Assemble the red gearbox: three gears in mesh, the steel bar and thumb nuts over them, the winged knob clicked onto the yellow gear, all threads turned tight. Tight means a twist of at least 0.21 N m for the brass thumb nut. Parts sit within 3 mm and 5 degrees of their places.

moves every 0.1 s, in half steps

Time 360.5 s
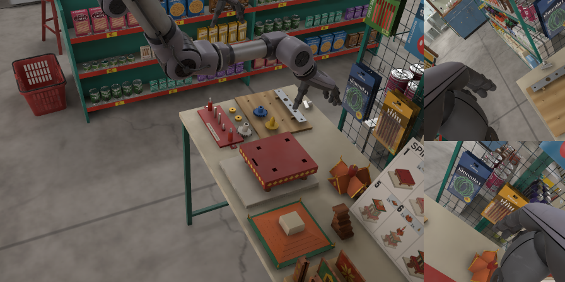C542 R580686506500600500592500539096t515488623i526605624m505606625r484606622l460602603e483626470 L518676615500600500408500461096t515512623i526395624m505394625r484394622l460398603e427632563

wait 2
Lr501511501l500502501
Lr504542494l505524507
Lr505563467l511553495
Lr503550447l512560467
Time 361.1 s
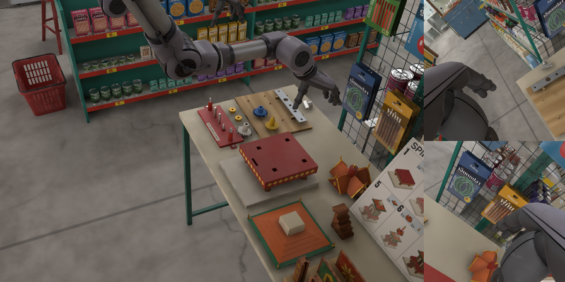C542 R580686506500600500592500539096t515488623i526605624m505606625r484606622l460602603e483626470 L518676615500600500408500461096t515512623i526395624m505394625r488438613l466425610e427632563

Lr501522457l507538454
Lr500504479l501510466
Lr500501493l499499485
Lr500500495l500499494
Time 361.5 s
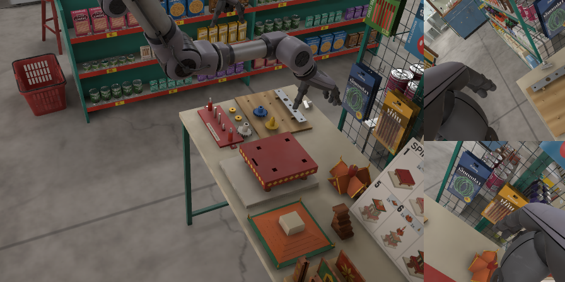C542 R580686506500600500592500539096t515488623i526605624m505606625r484606622l460602603e483626470 L518676615500600500408500461096t515512623i526395624m505394625r489461569l473462563e427632563

Ll500500496 B499501498
B497503491
B495507482
B492510472
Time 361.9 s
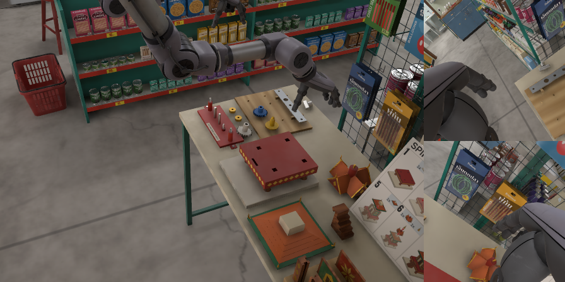C542 R579686503500600500593500536096t515488623i526605624m505606625r484606622l460602603e481626469 L520676614500600500407500464096t515512623i526395624m505394625r489460566l473462560e428632564

B490514464
B487517456
B485521446
B483523440
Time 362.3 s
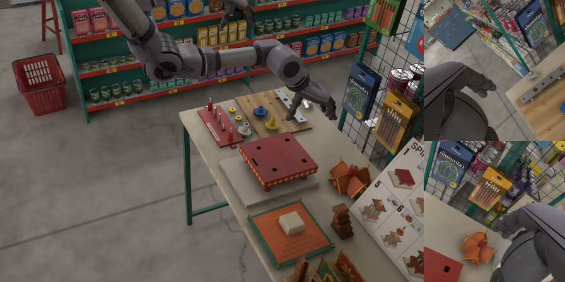C542 R572686488500600500597500524096t515488623i526605624m505606625r484606622l460602603e471626467 L527676606500600500403500476096t515512623i526395624m505394625r489460566l473462560e430632568

B482525434
B480528428
B479530424
B479531420
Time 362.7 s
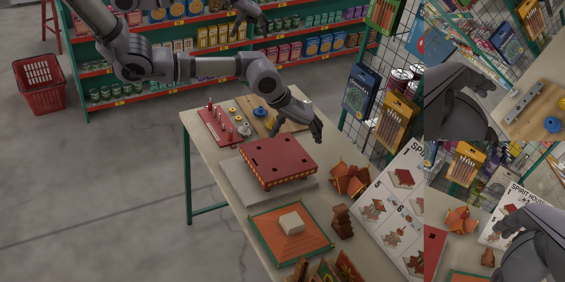C542 R558686466500600500600500504096t515488623i526605624m505606625r484606622l460602603e454626466 L538676590500600500400500496096t515512623i526395624m505394625r489460566l473462560e435632573

B478532417
B477533415
B477533416
B478533416
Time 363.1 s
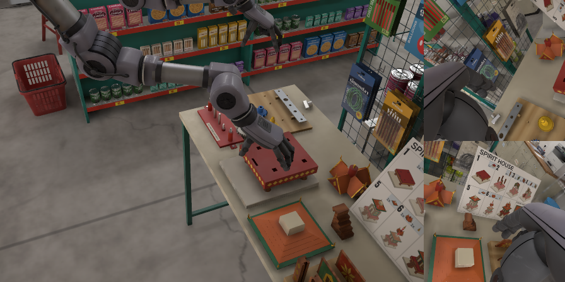C542 R535686444500600500598500480096t515488623i526605624m505606625r484606622l460602603e435627469 L546677570500600500402500520096t515512623i526395624m505394625r489460566l473462560e442632578

B478533416
B478532419
B479530423
B480528427
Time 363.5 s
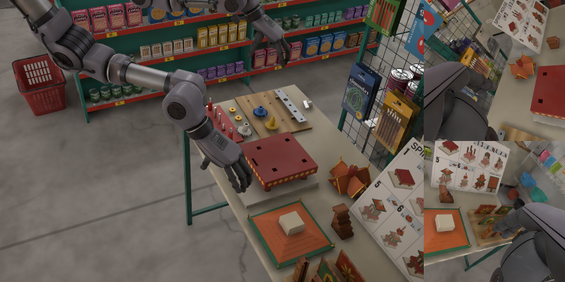C542 R509686429500600500590500457096t515488623i526605624m505606625r484606622l460602603e417627477 L549676549500600500410500543096t515512623i526395624m505394625r489460566l473462560e450632581

B481526432
B483524438
B485522444
B487518453
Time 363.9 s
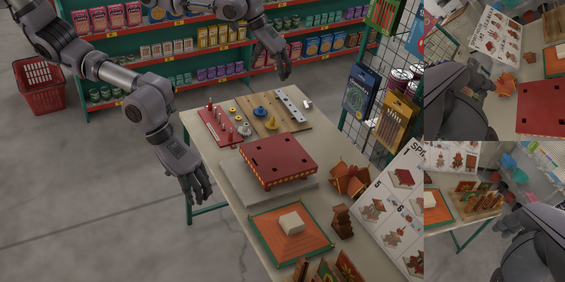C542 R487686422500600500581500442096t515488623i526605624m505606625r484606622l460602603e405627486 L548676532500600500419500558096t515512623i526395624m505394625r489460566l473462560e456632582

B489515461
B491512469
B494508479
B496504488
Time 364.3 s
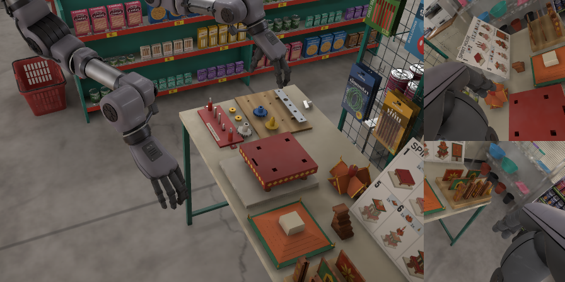C542 R475686420500600500575500434096t515488623i526605624m505606625r484606622l460602603e400627491 L546676524500600500425500566096t515512623i526395624m505394625r489460566l473462560e460632582

hold
hold
hold
hold
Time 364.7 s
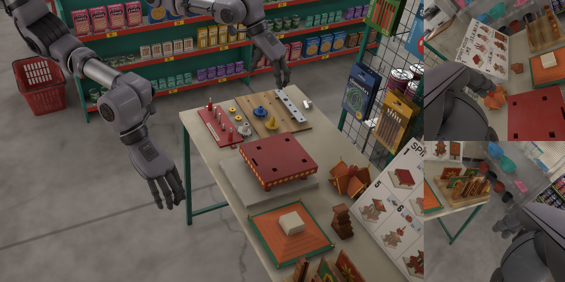C542 R474686420500600500575500434096t515488623i526605624m505606625r484606622l460602603e399626492 L546676523500600500425500566096t515512623i526395624m505394625r489460566l473462560e460632582

hold
R482474477494504498500 L499502510500492502500t500497501i500503501m500503500
R463446452488508497500 L497504522500484504500t500494501i499506501m500507500
R446426437486510495500 L492508537500474506500t500491501i499509501m500510500
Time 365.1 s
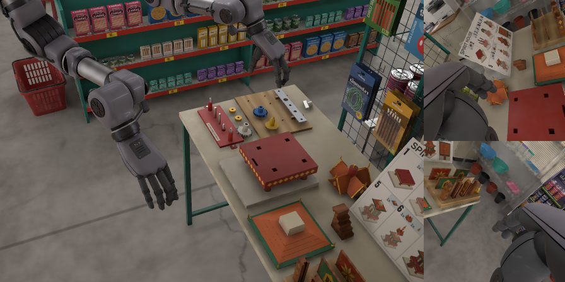C542 R469679413501600494572495431096t515488623i526605624m505606625r484606622l460602603e396628491 L545677526498600500421499561094t515508624i525400626m505399625r489460566l473462560e459633584

R440418440484510495500 L491508551501466508500t500490501i499510500m500510500
R432410442482512497500 L490510561501460510500t500490500i499510500m500510500
R427410451482512497500 L490510561501458508500t500489500i499510500m500511500
R423406457482510499500 L490512563501456510500t500489500i499510500m500511500
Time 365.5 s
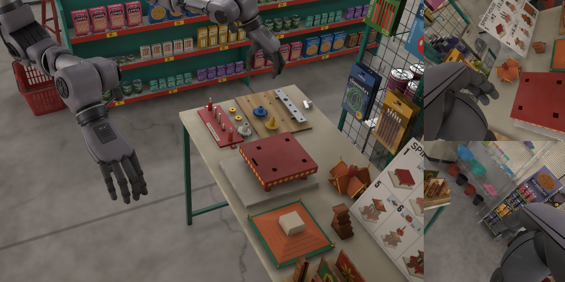C542 R454660402503598481566484427096t515488623i526605624m505606625r484606622l460602603e387631489 L543679538492600498407493535067t515495625i524413626m505412625r489460566l473462560e456633591

R420412467484508501500 L488512561501456510500t500489500i499510500m500511500
R422416477484508501500 L490510563503456510500t500489500i499510500m500511500
R423426485486508503500 L488512561503456510500t500490500i499511500m500511500
R431442492488506505500 L492510557503460508500t500491500i500505500m500505500
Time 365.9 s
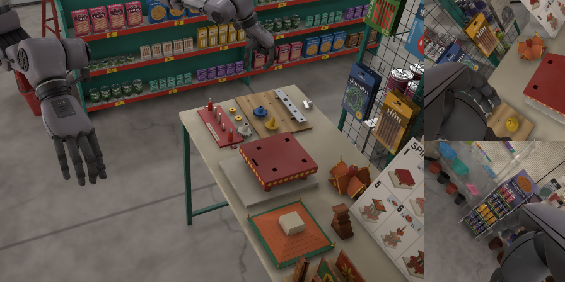C542 R438644397501596471562476425096t515488623i526605624m505606625r484606622l460602603e376633487 L541681551486599496401486505041t515482625i523426626m505426625r489460566l473462560e454633598

R436452496490506507500 L493508549501466508500t500497500i500505500m500504500
R442468500495504508500 L494506538500474506500t500497500
R452482501499504508500 L496504526500482504500t500493499i499506499m500505499r500500499l500500499
R472492500498502506500 L497502514t500499500i500500499m500501500r500499500l500501500
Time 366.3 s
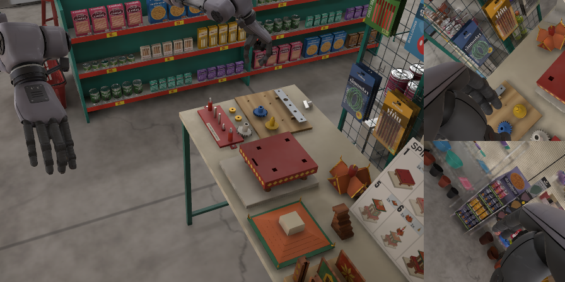C542 R427638397495594467561477424096t515488623i526605624m505606625r484606622l460602603e368634485 L539682558483598493402482488030t515476624i522431625m505430625r489460566l473462559e454632603

R492498501 Li500499500r500500501l500500501
Lr500500501l500500501
Lt500501500
L500502498
R500506500 L500506500
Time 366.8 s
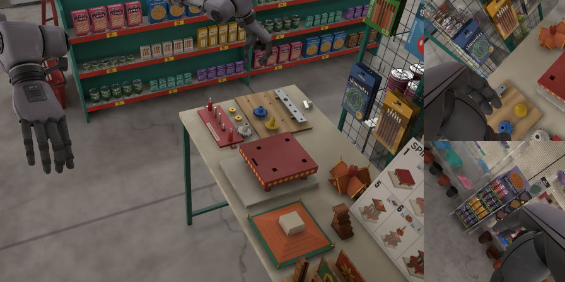C542 R426638397495594467561477425096t515488623i526605624m505606625r484606622l460602603e367634485 L539682558483598493402482488034t515478625i523429626m505429625r489460567l473463560e454632603

R500514500e502514500 L500514500e500514498
R500524500e502526498 L500524500e502528498
R500534500e502538498 L500534500e502538498
R500542500e500540500 L500542500e500540498
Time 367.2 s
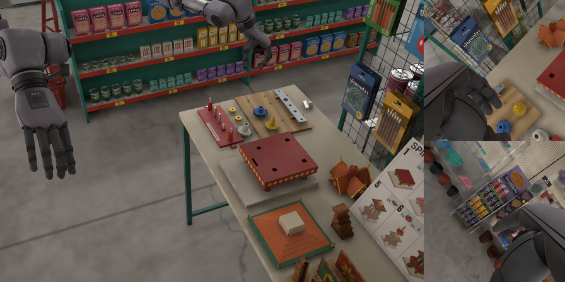C542 R426642397495594467561477425096t515488623i526605624m505606625r484606622l460602603e367639485 L539687558483598493402482488034t515478624i523429626m505429625r489460567l473463560e454637603

R500552500e498544502 L500552500e500544496
R500552500e498544502 L498552500e498544496
R500546500e500544502 L500546500500498500500e500544498
R500546500e500544500 L500546500e500544498
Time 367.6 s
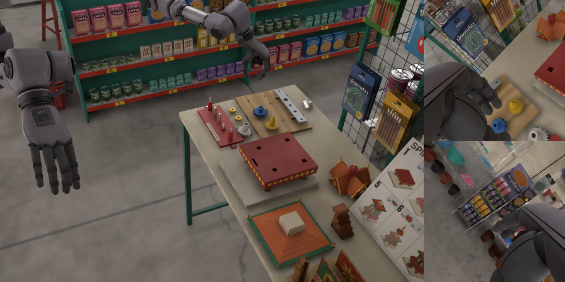C542 R426653397495594467561477425096t515488623i526605624m505606625r484606622l460602603e367648485 L539698558483598493402482487034t515478624i523429626m505429625r489460567l473463560e454646603

R500542500e502544500 L500542500e502544500
R498542500e500544500 L500542500e500544500
R500544500e500544500 L500544502e500544502
R500546500e500542500 L500544500e500542500
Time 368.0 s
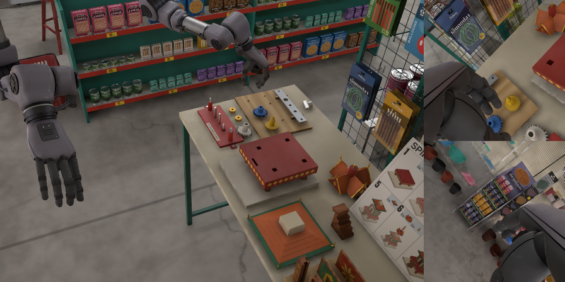C542 R426662397495594467561477425096t515488623i526605624m505606625r484606622l460602603e367657485 L539707558483598493403482487034t515478624i523429626m505429625r489460567l473463560e454655603

R500542500e502542500 L500542500e500542500
R500540500e502544498 L500540500e502544500
R500542500e502544498 L500542500e502544500
R500544500e502542500 L500544500e500542500
